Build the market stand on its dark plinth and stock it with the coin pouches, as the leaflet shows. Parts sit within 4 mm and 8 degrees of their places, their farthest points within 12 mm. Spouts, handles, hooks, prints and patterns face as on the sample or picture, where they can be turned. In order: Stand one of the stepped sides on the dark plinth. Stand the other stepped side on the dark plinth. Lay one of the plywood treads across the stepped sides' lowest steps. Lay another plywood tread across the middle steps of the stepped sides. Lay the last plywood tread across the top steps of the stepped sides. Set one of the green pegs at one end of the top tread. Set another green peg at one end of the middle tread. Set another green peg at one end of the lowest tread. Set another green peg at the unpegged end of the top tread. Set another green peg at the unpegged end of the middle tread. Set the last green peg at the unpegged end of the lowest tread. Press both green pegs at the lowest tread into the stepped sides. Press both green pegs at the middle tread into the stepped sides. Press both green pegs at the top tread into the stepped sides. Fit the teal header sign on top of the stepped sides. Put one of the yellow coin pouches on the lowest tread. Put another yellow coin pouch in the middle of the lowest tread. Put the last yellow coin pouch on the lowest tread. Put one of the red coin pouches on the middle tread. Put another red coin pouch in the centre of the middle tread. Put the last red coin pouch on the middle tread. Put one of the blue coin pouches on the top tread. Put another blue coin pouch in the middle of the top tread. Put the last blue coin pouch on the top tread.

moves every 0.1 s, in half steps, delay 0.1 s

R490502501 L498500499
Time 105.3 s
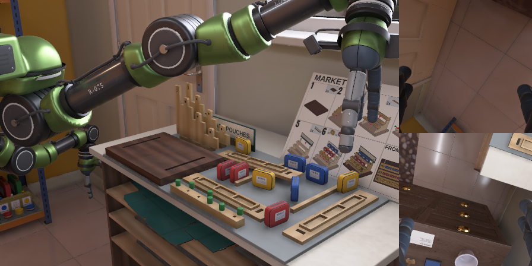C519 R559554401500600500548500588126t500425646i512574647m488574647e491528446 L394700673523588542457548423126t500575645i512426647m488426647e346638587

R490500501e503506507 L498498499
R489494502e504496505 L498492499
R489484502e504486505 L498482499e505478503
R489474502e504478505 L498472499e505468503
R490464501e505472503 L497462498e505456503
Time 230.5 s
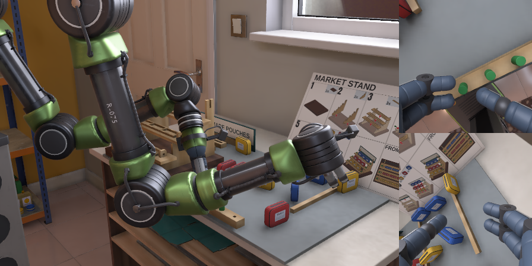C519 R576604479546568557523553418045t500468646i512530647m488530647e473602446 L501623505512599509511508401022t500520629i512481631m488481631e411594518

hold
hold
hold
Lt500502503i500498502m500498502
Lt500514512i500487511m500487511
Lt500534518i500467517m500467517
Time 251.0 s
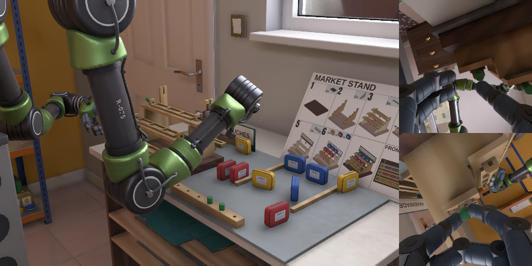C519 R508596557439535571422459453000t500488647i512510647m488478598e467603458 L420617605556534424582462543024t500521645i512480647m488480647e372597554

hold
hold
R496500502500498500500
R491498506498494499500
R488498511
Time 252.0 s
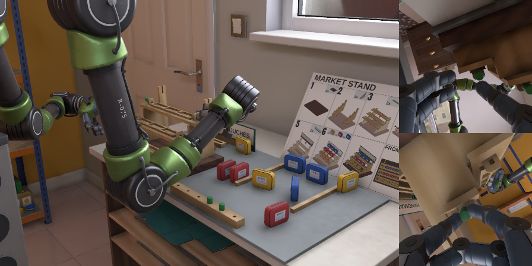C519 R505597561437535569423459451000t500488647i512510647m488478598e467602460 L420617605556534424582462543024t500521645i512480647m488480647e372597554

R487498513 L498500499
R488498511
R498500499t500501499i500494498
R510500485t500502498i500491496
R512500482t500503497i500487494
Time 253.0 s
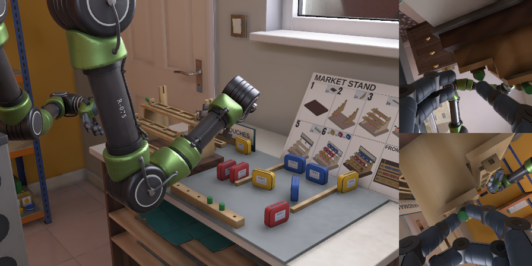C519 R505597560437535569423459451000t500486646i512508646m488478598e467602459 L420618605556534424582462543024t500521645i512480647m488480647e372597554

Rt500495500i500509500
Rt500492500i500509499
Rt500490499i500509498
R499500497t500494500i500510499
Rt500501500i500503501
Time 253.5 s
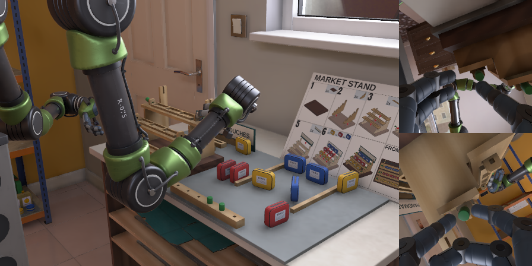C519 R506597560437535569423459451003t500477645i512518644m488478598e467602459 L420618605556534424582462543024t500521645i512480647m488480647e372597554

Rt500505500i500500502 L499498497
Rt500505500i500497502
Ri500497501
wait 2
Ri500499500
hold
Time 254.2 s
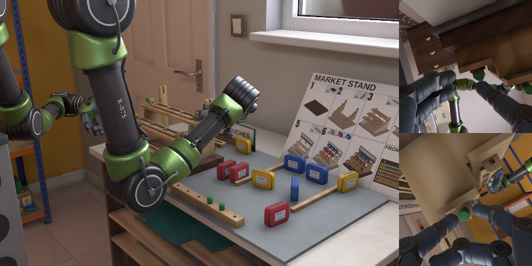C519 R506597560437535569423459451000t500482645i512516646m488478598e467602459 L420618605556534424582462543024t500521645i512480647m488480647e372597554

hold
R514494483
R526490467
R532494440485502490500
R527504415468504476500
R513520386444508461500
R499536363428510450500
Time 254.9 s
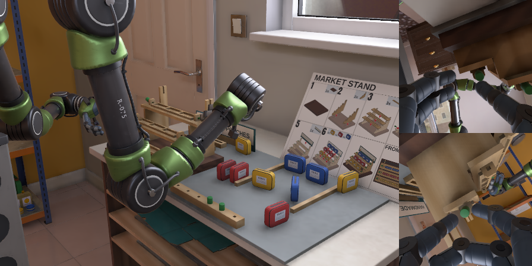C519 R510597551441546566420460456000t500482645i512516646m488478598e467603458 L420618605556534424582462543024t500521645i512480647m488480647e372597554

R489546349418512443500
R485552341414512441500
R481556339414514441500
R481562339414514441500
R483566348418512443500
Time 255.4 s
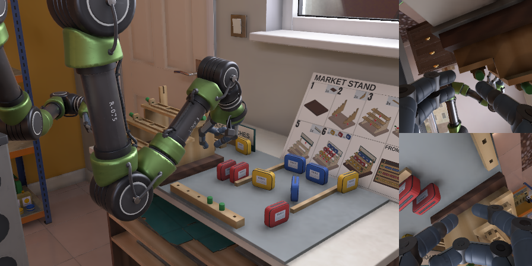C519 R509608522471590532405476481000t500482645i512516646m488478598e456604450 L420618605556534424582462543024t500521645i512480647m488480647e372597554

R485568363421510448500
R490566395437508458500
R494558429454506468500
R496542462
R498524482487500491500
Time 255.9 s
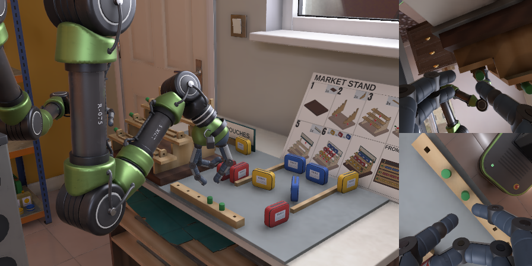C519 R507621499501600490400500493000t500482645i512516646m488478598e448602436 L420618605556534424582462543024t500521645i512480647m488480647e372597554

R500508493495500497500
hold
R499500497
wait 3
R498500499
hold
hold
R498500499
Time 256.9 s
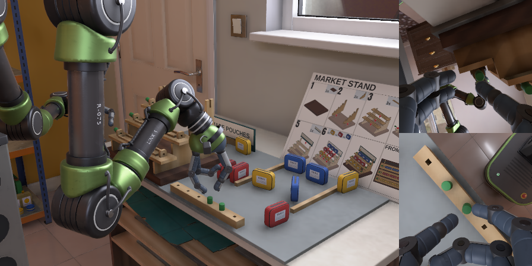C519 R507623497503599487400502493000t500482645i512516646m488478598e448602435 L420618605556534424582462543024t500521645i512480647m488480647e372597554

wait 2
R498514499
R498526499
R498536499
R499538497
R499528497
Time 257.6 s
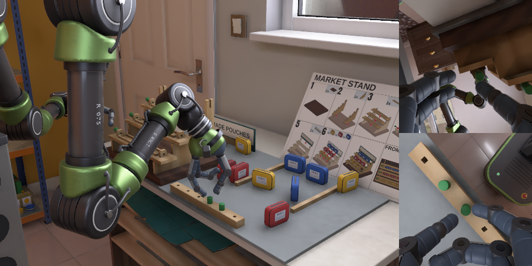C519 R507627498503599487400502493000t500482645i512516646m488478598e447602433 L420618605556534424582462543024t500521645i512480647m488480647e372597554

hold
hold
hold
hold
Rt500507500i500490499
hold
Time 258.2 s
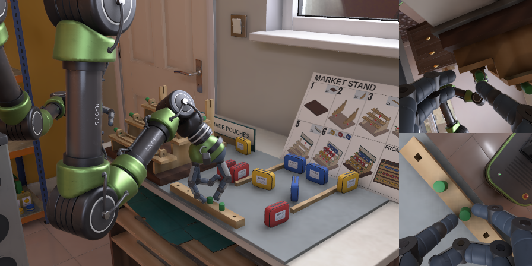C519 R507630498503599487400502493000t500482645i512516646m488478598e446602433 L420618605556534424582462543024t500521645i512480647m488480647e372597554

hold
Rt500505500i500491498
Rt500507499i500487496
Rt500510498i500484494
Rt500512497i500482493
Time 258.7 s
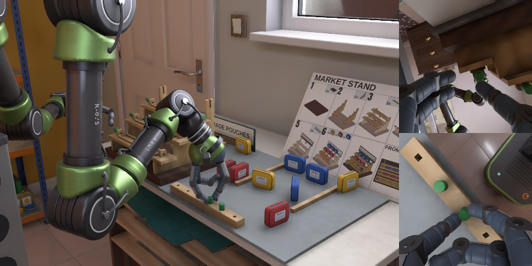C519 R507630498503599487400502493000t500487647i512511647m488478598e446602433 L420618605556534424582462543024t500521645i512480647m488480647e372597554

Rt500514495i500481491
Rt500515493
hold
hold
R499486497
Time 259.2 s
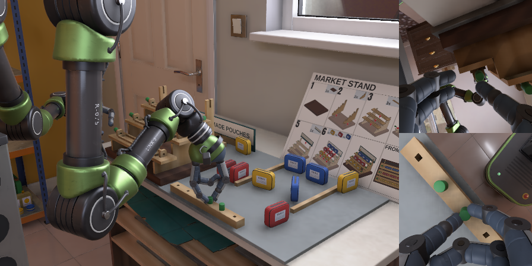C519 R507630498503599487400502493000t500489646i512511648m488478598e446602433 L420618605556534424582462543024t500521645i512480647m488480647e372597554

R499472497
R500454500503500502500
R499444509512498508500
R495438537532496521500
R488436569552492534500
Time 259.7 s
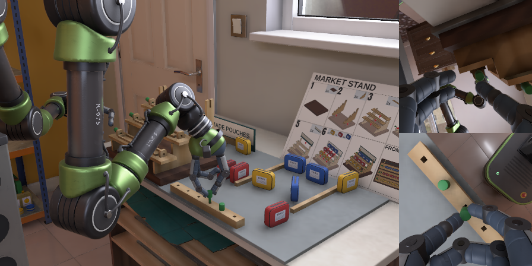C519 R506623499501599490400500493000t500489646i512511648m488478598e448602436 L420618605556534424582462543024t500521645i512480647m488480647e372597554

R482438603575490550500
R476438628590488559500
R473442643602486567500
R470444648604486571500
R469454642602488570500
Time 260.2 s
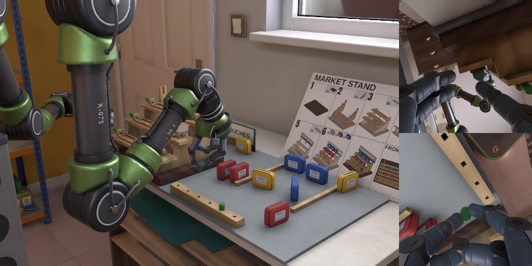C519 R502612522466586539406473478000t500489646i512511648m488478598e451603445 L420618605556534424582462543024t500521645i512480647m488480647e372597554

R469464631594490564500
R471482606574494551500
R474496576552496537500
R482504546
R488506521515500510500
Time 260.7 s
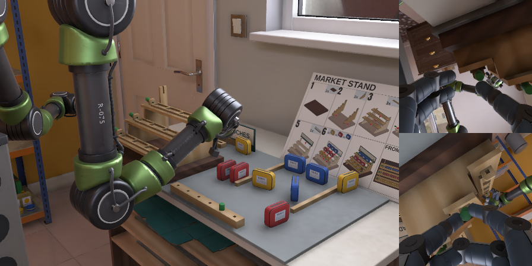C519 R496606544440542569420460455000t500489646i512511648m488478598e452604446 L420618605556534424582462543024t500521645i512480647m488480647e372597554

hold
R497502501
hold
hold
R498500503498496499500
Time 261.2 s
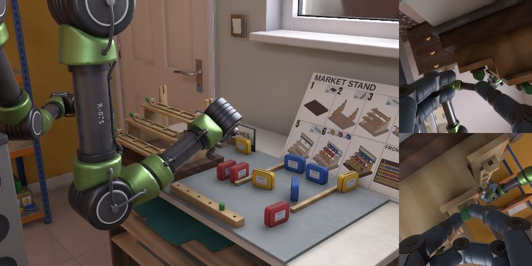C519 R494606547439534571422459452000t500489646i512511648m488478598e451604446 L420618605556534424582462543024t500521645i512480647m488480647e372597554

R497500508496490499500
R494500513
R492500512
R490500512
R488502511500498500500
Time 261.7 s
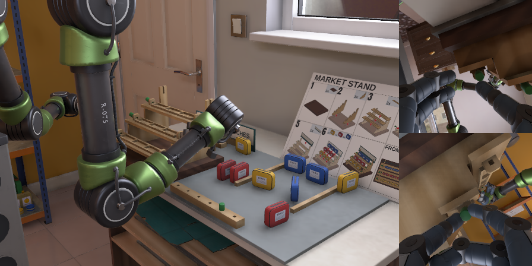C519 R493607549436536568424459450000t500489646i512511648m488478598e454604448 L420618605556534424582462543024t500521645i512480647m488480647e372597554

R487500513
R487498513
R488498514
R490498512
R498500499t500500499i500493497
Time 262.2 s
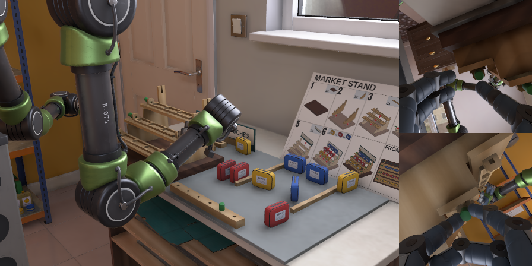C519 R492607551435536567424459449000t500490646i512512648m488478598e455604448 L421617605556534424582462543024t500521645i512480647m488480647e372597554

R509502487t500499499i500488495
R511502483i500484493
Rt500503498i500481491
Rt500507498i500481490
Rt500511497i500481490
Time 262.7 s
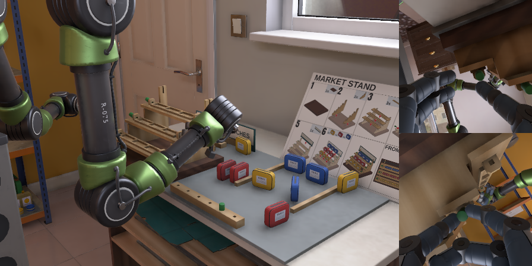C519 R493607550435536567425459449000t500484646i512507646m488478598e454604448 L420618606556534424582462543024t500521645i512480647m488480647e372597554

hold
hold
Rt500494500i500509500
Rt500489499i500509499
Rt500486498i500509498
Rt500492499i500510499
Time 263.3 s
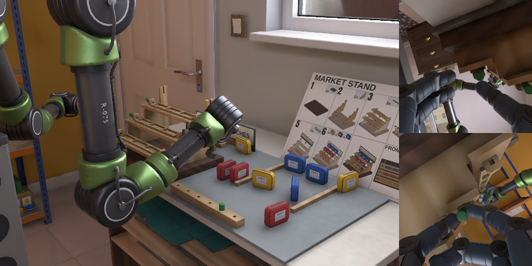C519 R493607550435536567424459449000t500481647i512511645m488478598e454604448 L420618605556534424582462543024t500521645i512480647m488480647e372597554

Rt500501500i500503501
Rt500507502i500500502
Rt500508502
hold
hold
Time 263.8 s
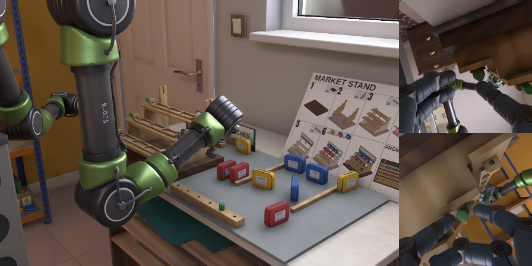C519 R493607550435536567424459449000t500481647i512517646m488478598e454604448 L420618605556534424582462543024t500521645i512480647m488480647e372597554

Rt500502500
hold
hold
R513494484502500501500
R525492466500500500500
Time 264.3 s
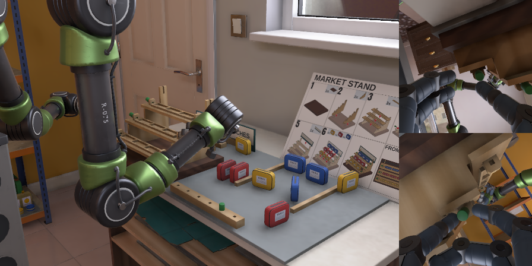C519 R493607550435536567424459449000t500483647i512516646m488478598e454604448 L420618605556534424582462543024t500521645i512480647m488480647e372597554

R537492443488504492500
R542498422469508482500
R542506396445516466500
R541514372424522455500
R539518353413526447500
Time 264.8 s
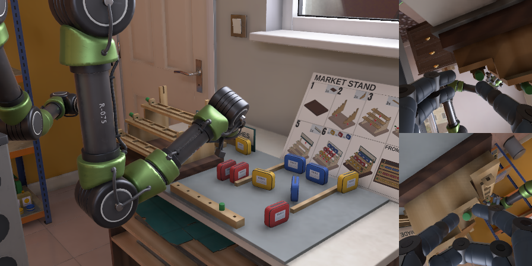C519 R501608534446559560416460464000t500484647i512516646m488478598e453604447 L420618605556534424582462543024t500521645i512480647m488480647e372597554

R539520343407528446500
R539524339405528445500
R541528340407528446500
R540536349413526447500
R536542366421522453500
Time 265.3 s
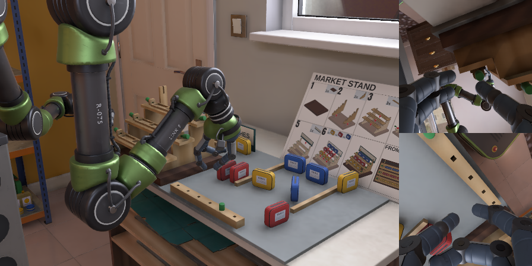C519 R510615503483597517402483500000t500484647i512516646m488478598e449603443 L420618605556534424582462543024t500521645i512480647m488480647e372597554

R527548398436516463500
R519548431454512472500
R513534463472506481500
R505520482
hold
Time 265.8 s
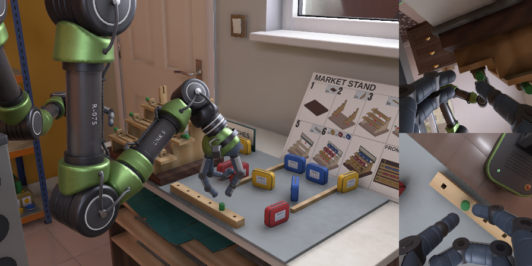C519 R514622489501599488401502511000t500484647i512516646m488478598e446602437 L420618605556534424582462543024t500521645i512480647m488480647e372597554

hold
hold
hold
R498510499
R498518499501500503500
R497526501
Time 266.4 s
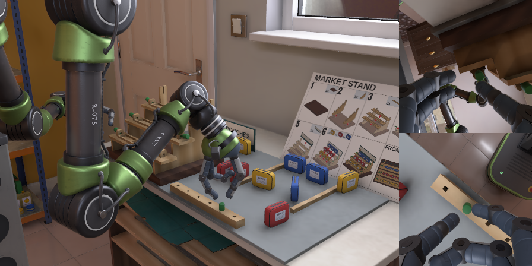C519 R514623489502599486401503511000t500484647i512516646m488478598e445602436 L420618605556534424582462543024t500521645i512480647m488480647e372597554

R498528499
R498530499
R499528497
hold
R499510497
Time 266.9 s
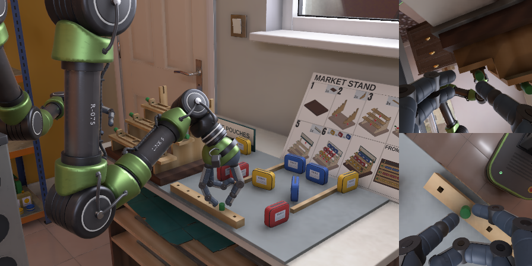C519 R514629489501599486401502511000t500484647i512516646m488478598e444602435 L420618605556534424582462543024t500521645i512480647m488480647e372597554

hold
hold
hold
Rt500507499i500490500
Rt500506499
hold
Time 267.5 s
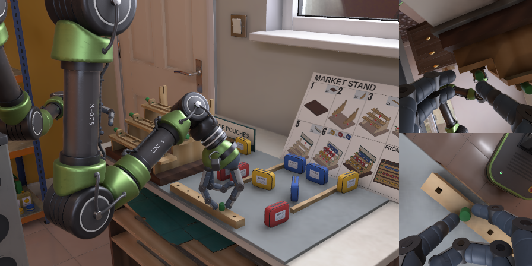C519 R514630489501599487401502511000t500486647i512513646m488478598e444602435 L420618605556534424582462543024t500521645i512480647m488480647e372597554

Rt500504498i500490498
Rt500506496i500486495
Rt500508495i500482493
Rt500511494i500481491
Rt500513494i500480491
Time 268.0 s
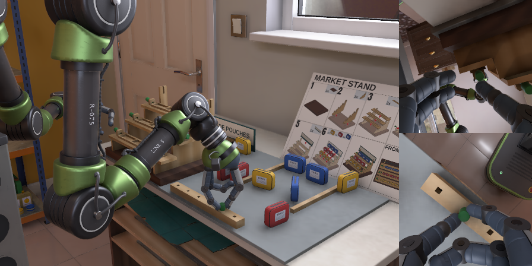C519 R514630489501599487401502511000t500486646i512509647m488478598e444602435 L420618605556534424582462543024t500521645i512480647m488480647e372597554

Rt500516493i500481490
hold
hold
hold
hold
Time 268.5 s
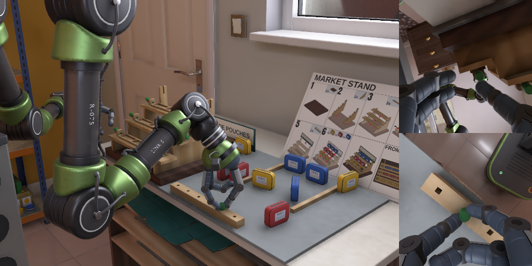C519 R514630489501599487401502511000t500488645i512510647m488478598e444602435 L420618605556534424582462543024t500521645i512480647m488480647e372597554

R501498498
hold
hold
R501482498498502499500
R501466498
R498452503503498502500
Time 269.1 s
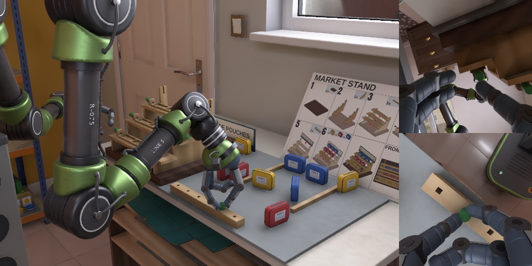C519 R514629489501599486401502511000t500488645i512510647m488478598e444602435 L420618605556534424582462543024t500521645i512480647m488480647e372597554

R491448513512492510500
R470446545532482524500
R447450577554476538500
R424460608578470549500
R410470625594468557500
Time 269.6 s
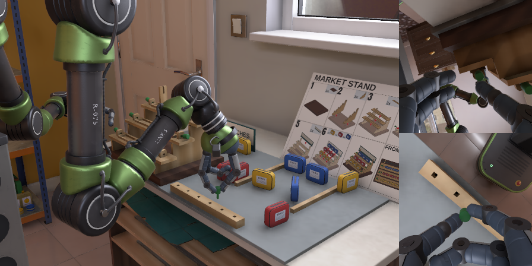C519 R510620495492600499400492504000t500488645i512510647m488478598e447603439 L420618605556534424582462543024t500521645i512480647m488480647e372597554

R402478634606470560500
R401484636612474562500
R406490632610480563500
R415494621601488562500
R435504596577494551500
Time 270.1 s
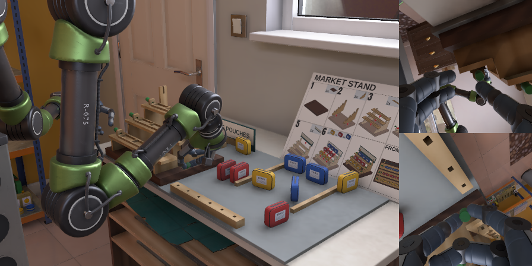C519 R490616525448565556414463464000t500488645i512510647m488478598e439601436 L420618605556534424582462543024t500521645i512480647m488480647e372597554

R453512567552500537500
R472512539
hold
R494504506
hold
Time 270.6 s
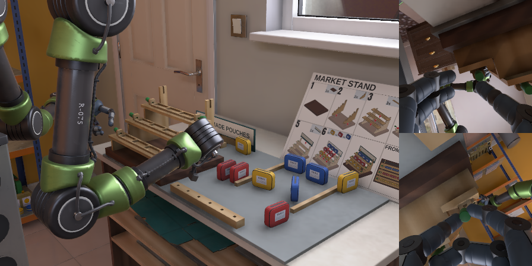C519 R482616537438535570423459452000t500488645i512510647m488478598e437601434 L420618605556534424582462543024t500521645i512480647m488480647e372597554

hold
hold
R499500502498494499500
R496500507497488498500
R493500510
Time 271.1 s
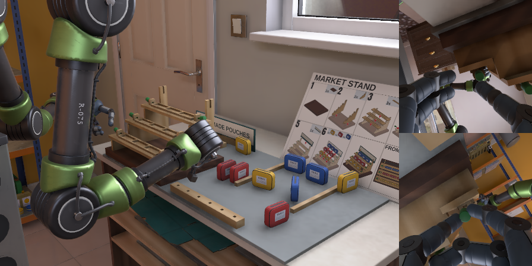C519 R482616537436535569424459450000t500488645i512510647m488478598e438601434 L420618605556534424582462543024t500521645i512480647m488480647e372597554

R491500511498492499500
R490502508
R489502509
R489500509
R490498512
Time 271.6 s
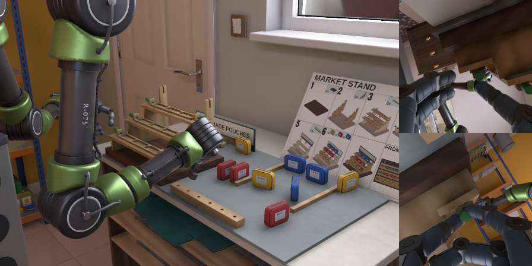C519 R480617539434536566425459448000t500488645i512510647m488478598e440601435 L420618605556534424582462543024t500521645i512480647m488480647e372597554

R488498514
hold
R498500499
R508500488
R509500487
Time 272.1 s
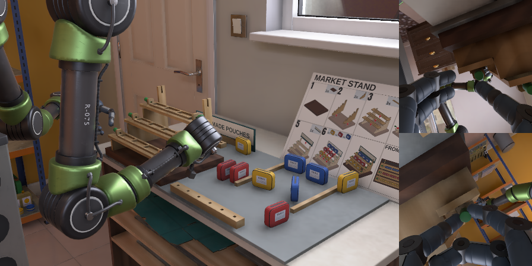C519 R479617540434536566425459448000t500489645i512511647m488478598e441601435 L421617605556534424582462543024t500521645i512480647m488480647e372597554

R508500488
hold
hold
hold
hold
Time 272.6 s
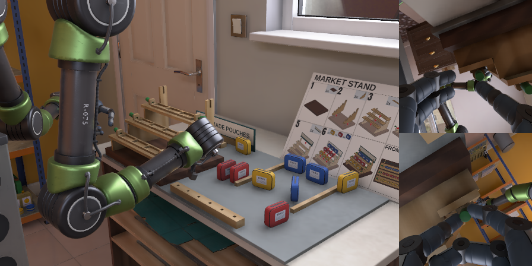C519 R480617539434536566425459448000t500488645i512510647m488478598e440601435 L420618605556534424582462543024t500521645i512480647m488480647e372597554

hold
Rt500492500i500508500
Rt500487500i500511500
Rt500486499i500510499
Rt500492500i500508500
Rt500502501i500499500
